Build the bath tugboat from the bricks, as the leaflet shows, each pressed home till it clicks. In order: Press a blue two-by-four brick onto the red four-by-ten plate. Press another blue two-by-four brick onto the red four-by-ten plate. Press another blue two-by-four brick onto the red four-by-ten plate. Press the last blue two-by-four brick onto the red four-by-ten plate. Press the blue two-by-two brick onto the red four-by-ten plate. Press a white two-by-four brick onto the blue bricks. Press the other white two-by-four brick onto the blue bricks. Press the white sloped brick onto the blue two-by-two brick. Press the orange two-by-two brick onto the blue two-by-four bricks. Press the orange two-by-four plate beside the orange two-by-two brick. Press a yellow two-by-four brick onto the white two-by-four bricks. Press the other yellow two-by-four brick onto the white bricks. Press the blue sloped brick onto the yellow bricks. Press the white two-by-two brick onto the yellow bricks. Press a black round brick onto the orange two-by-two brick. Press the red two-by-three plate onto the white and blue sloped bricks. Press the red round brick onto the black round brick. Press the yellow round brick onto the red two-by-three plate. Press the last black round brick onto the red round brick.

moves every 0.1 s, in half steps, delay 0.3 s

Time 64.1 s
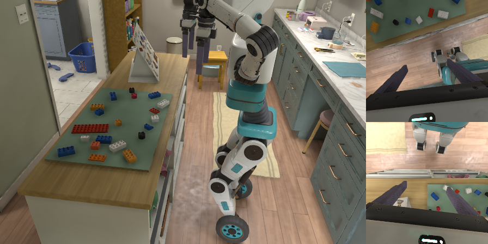C532 R511629625499600500475500403128e548574689 L525617544500600500524500597128e567569485

hold
L500500500503496502500
L499500502507492504500
L496500503513486505500
L495498504518478508500
L495498504520476509500
L494498503520476509500
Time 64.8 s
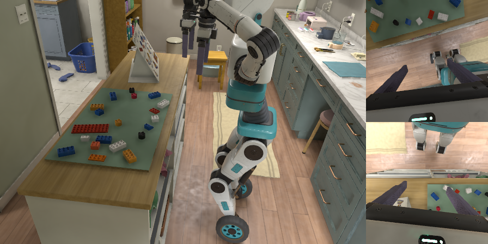C532 R511629625499600500475500403128e548574689 L525617544498600504520497598128e568570484

L494498503520474509500
L494496503521474512500
L494496503521476512500
L495498502520476509500
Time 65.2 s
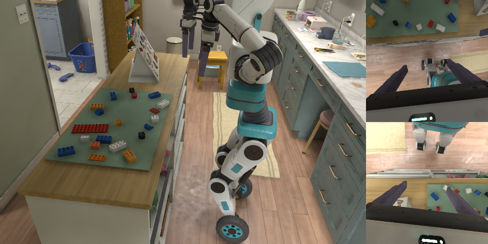C532 R511629625499600500475500403128e548574689 L524616545489598518502482598128e571579478

L495498502518478508500
L495498502514484508500e502536488
L497498501507490504500
hold
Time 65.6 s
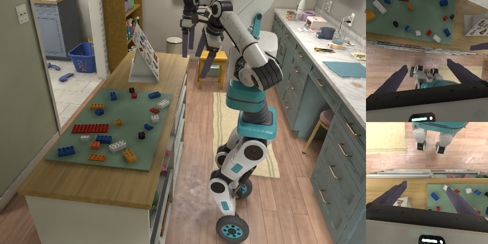C532 R511629625499600500475500403128e548574689 L523616546478593529488468594128e572591471

hold
hold
hold
B500500504
B500500510
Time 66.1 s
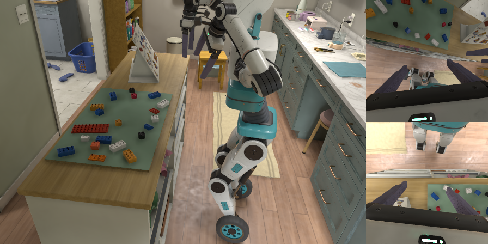C532 R511629625499600500475500403128e548574689 L522615546472590533481461590128e572596470

B500500518
B500500524
B500500531
B500500537
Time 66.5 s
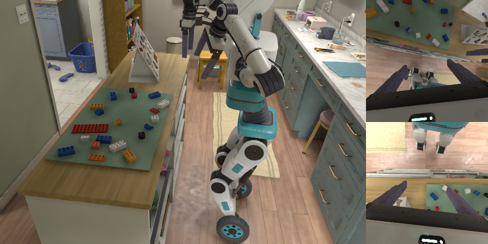C532 R511629624499600500477500403128e547574688 L523615545472590533480461590128e574596469

L501500498 B500500543
R499500497 B500500549
B500500554
B500500559
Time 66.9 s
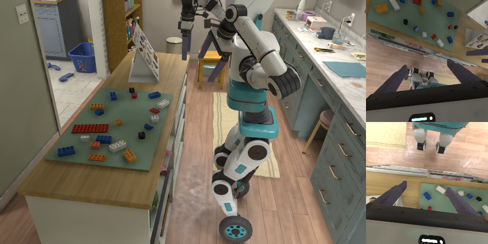C532 R508629614499600500487500401128e539574683 L529615537468590530470461587128e586596467

B500500564
B500500568
B500500571
B500500574
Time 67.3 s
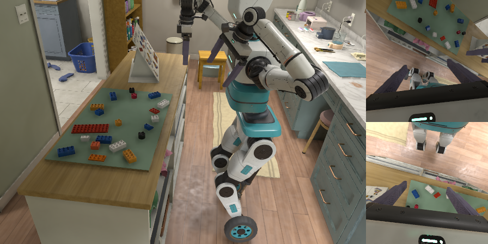C532 R507629597499600500505500400128e525574671 L541615525464590524456461581128e608596467

B500500577
L503500499 B500500580
B500500582
B500500582
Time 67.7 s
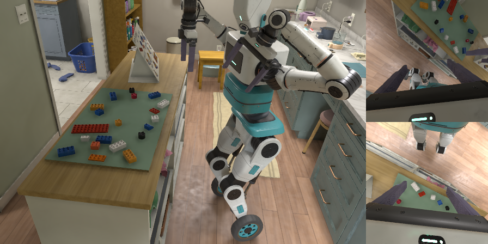C532 R509629579499600500524500403128e512574653 L556615515460590516441461571128e637596471

B500500582
B500500582
B500500582
B500500580
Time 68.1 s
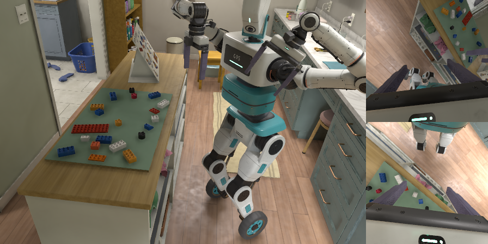C532 R517629557499600500548500412128e501574629 L579615506457590506425461554128e668597484

B500500578
B500500576
B500500573
B500500570
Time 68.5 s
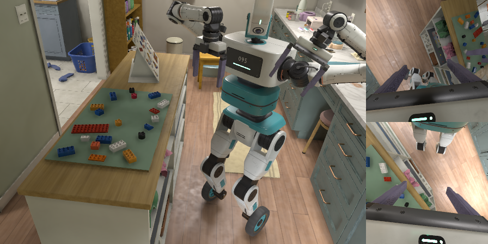C532 R532629535499600500570500429128e496574603 L606615504457590493413461530128e694597505

B500500566
L498500499 B500500561
B500500556
B500500551
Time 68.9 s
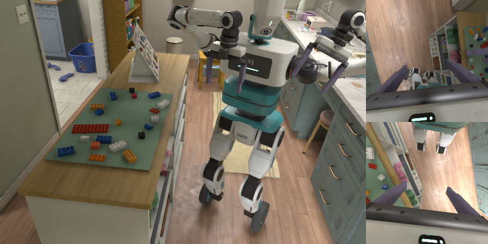C532 R548629521500600500584500446128e498574579 L627615508460590484409461510128e713597529

B500500545
B500500539
B500500534
B500500527
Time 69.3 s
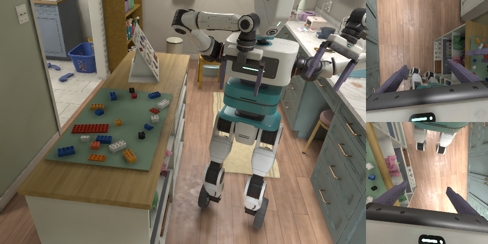C532 R562629514500600500592500462128e503574561 L642615513463590477408461495128e724596550

R499500502 B500500520
L498500499 B500500513
B500500507
R498500499 B502500502
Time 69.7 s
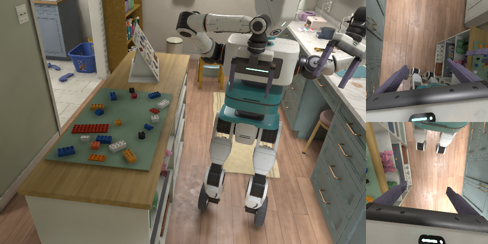C532 R570629511500600500595500470128e508574551 L649615517465590474409461486128e728596563

B508500500
B516500500
B523500500
L499502497 B531500500
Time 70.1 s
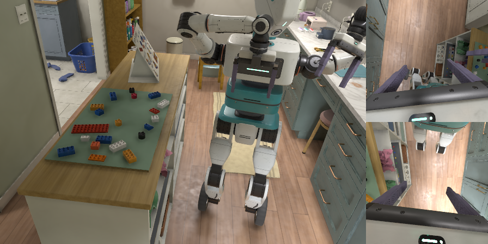C532 R572628510500600499596500472128e509574549 L651615518466590473409461484128e729596566

B538500500
B544500500
B549500500
B555500500
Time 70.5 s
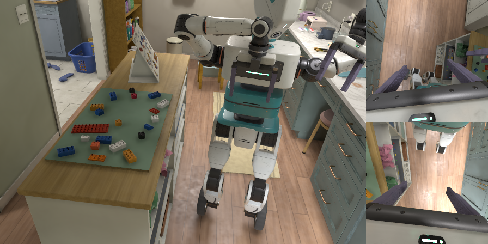C532 R569628499500600499596500472128e506574539 L648615507466590473409461484128e726596557

B559500500
B563500501
B566500501
B568500500
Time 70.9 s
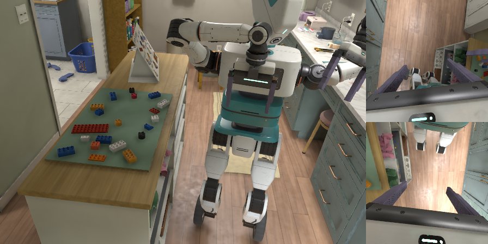C532 R562628477500600499596500472128e500574518 L642615485466590473409461484128e720596536

B569500500
B570500500
B569500500
B568500500
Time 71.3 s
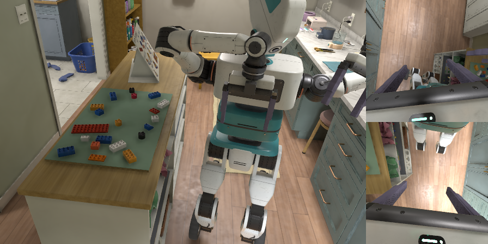C532 R554629448500600499596500472128e492574490 L634615456466590473409461484128e713596508

B566500500
B563500500
B559500501
B554500501
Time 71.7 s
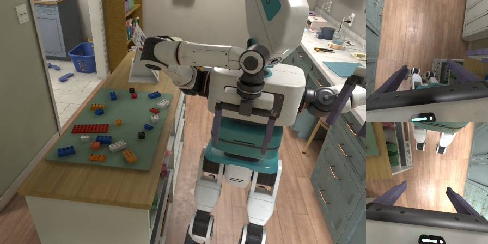C532 R546629418500600499596500473128e484574460 L625615427466590473409461484128e704596478

B549500500
B544500500
B538500500
B531500500
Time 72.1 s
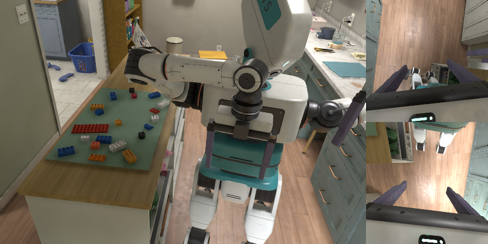C532 R539629393500600500596500473128e477574435 L618615402466590473409461484128e697596453

B523500500
B515500500
B508500500
B502500497
